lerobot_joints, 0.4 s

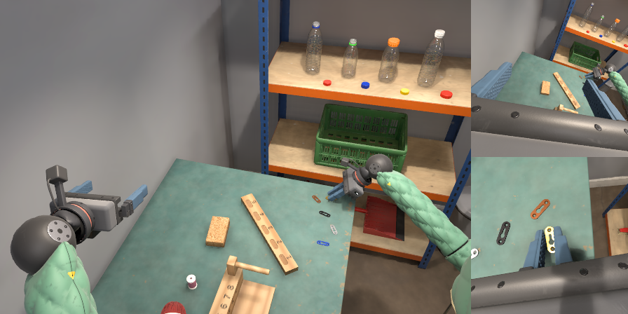R joints -20 3 50 122 -132 79 -44, 405 -617 16, 68 5 -73, 7 -100 0, 14. L joints 79 30 -62 87 -59 58 -41, 868 -55 565, -2 -92 -38, -100 0 5, 110. Torso joints 800. Camera 495 424 1120, 18 -72 -66, -98 -20 -6
{"right_j1.pos": -20.0, "right_j2.pos": 2.6, "right_j3.pos": 50.4, "right_j4.pos": 121.9, "right_j5.pos": -131.8, "right_j6.pos": 78.6, "right_j7.pos": -43.6, "right_grip.pos": 13, "left_j1.pos": 78.9, "left_j2.pos": 30.2, "left_j3.pos": -62.0, "left_j4.pos": 87.1, "left_j5.pos": -58.7, "left_j6.pos": 57.9, "left_j7.pos": -40.6, "left_grip.pos": 100, "t1.pos": 800.4}

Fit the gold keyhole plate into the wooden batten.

{"right_j1.pos": -19.3, "right_j2.pos": 2.0, "right_j3.pos": 50.5, "right_j4.pos": 122.9, "right_j5.pos": -133.8, "right_j6.pos": 78.5, "right_j7.pos": -41.3, "right_grip.pos": 9, "left_j1.pos": 78.9, "left_j2.pos": 30.2, "left_j3.pos": -62.0, "left_j4.pos": 87.1, "left_j5.pos": -58.7, "left_j6.pos": 57.9, "left_j7.pos": -40.6, "left_grip.pos": 100, "t1.pos": 800.3}
